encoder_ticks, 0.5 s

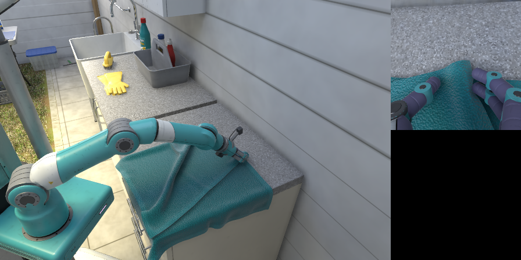R joints -37 62 50 20 28 52, 588 455 896, 46 58 -67, 75 -66 -5, 35, tips 0 -25 123, 10 24 123, -10 25 124. Torso joints 490. Camera 671 -350 1578, -25 77 -58, 95 31 0
1624,2752,2612,2277,2361,2642,35,0,-25,123,10,24,123,-10,25,124,490

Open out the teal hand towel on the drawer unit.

1624,2752,2612,2277,2361,2642,14,0,-14,123,10,13,123,-10,14,124,490
